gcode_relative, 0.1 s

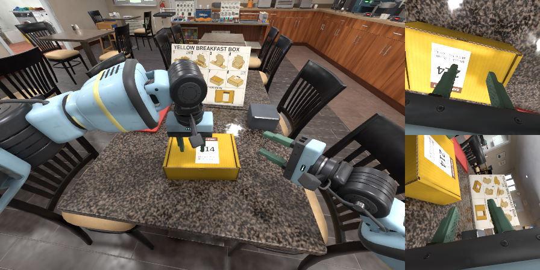R 510 -183 909, 75 64 -17, 22 1 98, 50. L 516 31 887, 9 0 -100, 1 100 0, 50. Base. Head 0 44. Camera 225 0 1219, 72 0 -69, 0 -100 0

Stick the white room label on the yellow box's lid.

T2 G91 G1 X-0.7 Y22.2 Z7.5
